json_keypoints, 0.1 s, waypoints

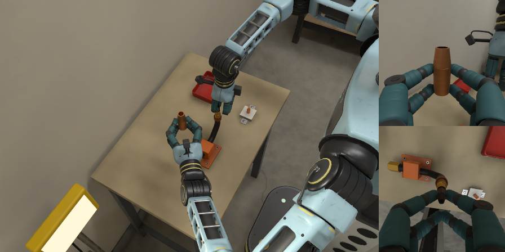R 438 -10 988, -1 0 -100, 17 -99 0, 6, tips 19 -11 129, 19 11 130, -19 4 128, -19 -5 128. L 500 141 1048, 64 -77 0, -77 -64 0, 19, tips 18 18 130, 19 -17 130, -19 -18 130, -19 18 130. Base. Camera 162 584 1904, 31 -44 -84, -86 -50 -6
{"right": {"points": [438.5, -9.8, 1107.8, 435.4, 2.7, 987.8, 439.8, -22.6, 987.8], "thumb": [18.7, -11.2, 129.3], "index": [18.6, 10.6, 130.2], "middle": [-18.6, 4.3, 127.8], "ring": [-18.6, -5.1, 127.6]}, "left": {"points": [423.4, 233.4, 1047.6, 484.6, 128.4, 1047.7, 514.8, 153.2, 1047.6], "thumb": [18.5, 17.8, 130.0], "index": [18.6, -17.4, 130.2], "middle": [-18.6, -17.6, 130.3], "ring": [-18.6, 17.5, 130.3]}, "base": [0.0, 0.0, 0.000]}

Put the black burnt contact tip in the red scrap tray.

{"right": {"points": [444.8, -21.8, 1110.3, 436.6, -16.6, 990.3, 453.1, -27.8, 990.3], "thumb": [18.6, 13.7, 114.3], "index": [18.6, -27.4, 101.2], "middle": [-18.6, -26.7, 102.8], "ring": [-18.6, 25.8, 103.7]}, "left": {"points": [422.6, 233.8, 1048.0, 489.9, 133.7, 1047.6, 508.6, 149.2, 1047.5], "thumb": [18.5, -6.6, 118.8], "index": [17.6, 23.6, 102.2], "middle": [-19.6, 23.4, 100.3], "ring": [-19.6, -22.5, 104.2]}, "base": [0.6, 0.3, 0.000]}
